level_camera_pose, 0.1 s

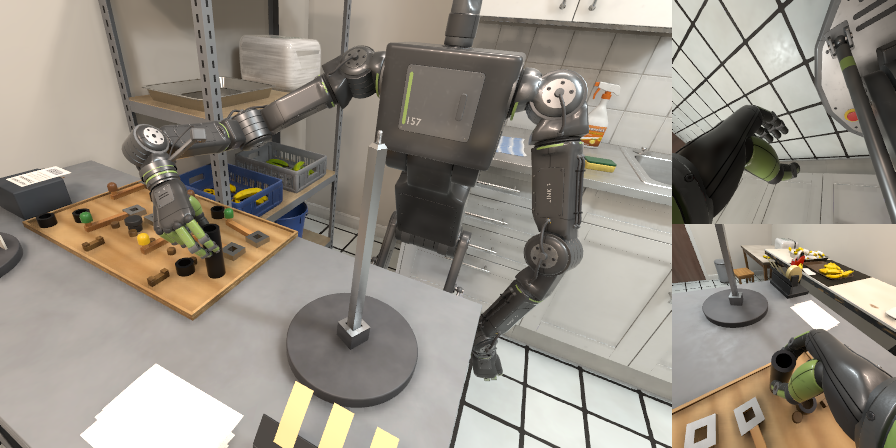R -219 393 558, 48 87 9, 22 -2 -98, 28, tips 15 25 124, 24 67 125, 6 68 125, -10 41 58, -21 40 52. L 512 865 702, 45 49 75, -13 -79 60, 50, tips 15 -14 125, 21 -79 126, 4 -80 125, -12 -80 122, -28 -82 109. Base. Camera 1327, 4 51 86, 100 -7 0
R445598389548587509522498402028t500500500i500500500m500500500r500500500l500500500 L628716425545549575487421560050t500500500i500500500m500500500r500500500l500500500 B500500500

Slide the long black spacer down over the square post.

R445595389548587509522498402013t501517496i499494499m500492497r499501499l500500499 L628716425545550575487421560050t500501500m500501500
